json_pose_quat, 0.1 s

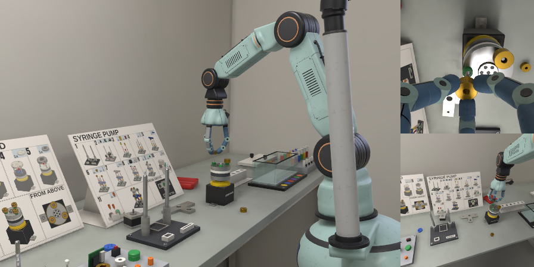R 439 -100 1087, 0 0 -100, -88 48 0, 17, tips 0 -17 146, 14 7 146, -15 8 146. Base. Camera -259 1156 1340, 51 -85 -13, -86 -52 1
{"arm": {"position": [0.439, -0.100, 1.087], "rotation": [0.001, -0.510, 0.860, 0.001], "gripper": 0.017, "thumb": [0.000, -0.017, 0.146], "index": [0.014, 0.007, 0.146], "middle": [-0.015, 0.008, 0.146]}, "base": [0.000, 0.000, 0.000]}

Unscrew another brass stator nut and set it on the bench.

{"arm": {"position": [0.433, -0.096, 1.087], "rotation": [0.001, -0.494, 0.869, 0.000], "gripper": 0.002, "thumb": [0.000, -0.008, 0.142], "index": [0.005, 0.000, 0.141], "middle": [-0.005, 0.002, 0.141]}}
